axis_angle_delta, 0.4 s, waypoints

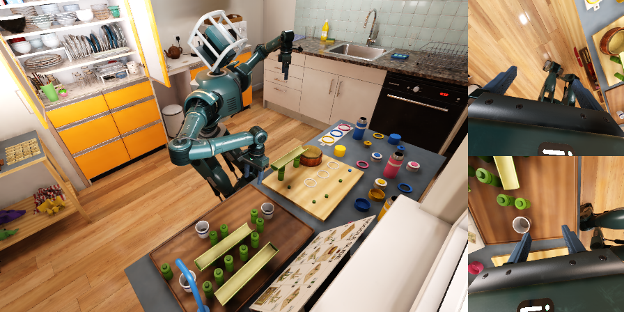R 343 -356 179, -5 -16 -99, -94 35 -1, 61. L 302 359 388, 1 0 -100, 34 -94 1, 110. Base. Camera 596 -1062 896, -34 71 -62, 92 38 -6

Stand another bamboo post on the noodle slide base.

right position: -4.9 -11.6 -1.2; rotation: -0.91 0.36 0.20 3.3; gripper: 4.9
left position: 0.0 0.0 0.0
base: 0.0 0.0 0.0
